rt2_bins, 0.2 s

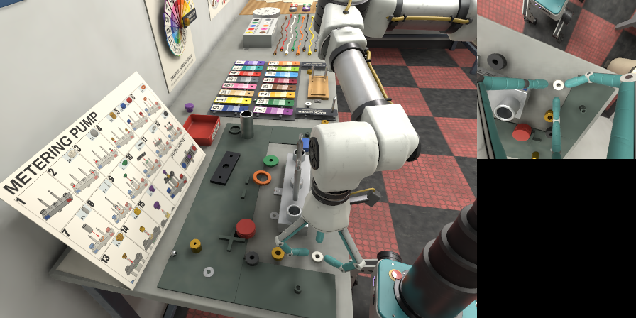R 370 233 -4, 0 0 -100, -1 100 0, 35, tips 0 -24 168, 21 12 168, -20 12 168. Base. Camera 374 560 550, 32 -68 -66, -93 -36 -7

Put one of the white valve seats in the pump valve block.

0 127 128 124 128 128 128 204 128 128 128 128 128 128 128 128 128 128 128 128
